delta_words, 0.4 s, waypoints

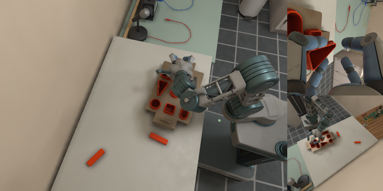R 185 824 564, 11 57 81, 76 -57 31, 47, tips 0 -35 157, 31 0 157, 0 32 156, -34 0 157. Base. Camera 961, 1 91 43, 100 -1 0

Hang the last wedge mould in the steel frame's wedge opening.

R right 74 down 8 near 45 cw 11 tipright 1 close 2t500501500i501500500m500500500r503500499 B500500500
